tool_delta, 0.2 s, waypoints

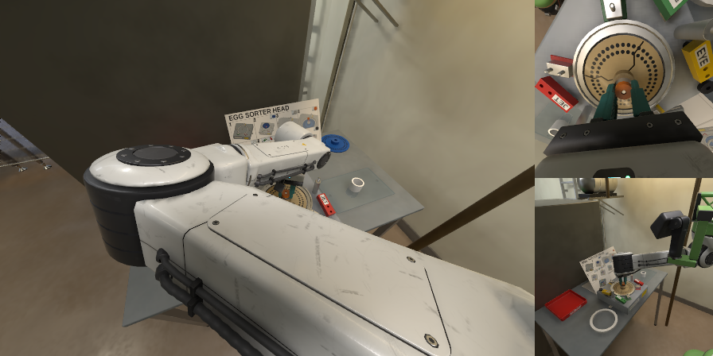R 65 498 374, 0 100 0, -98 0 20, 27. Base. Camera 1443, 0 75 66, 100 0 0

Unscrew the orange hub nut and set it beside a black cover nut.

R501500500500500441473 B500500500
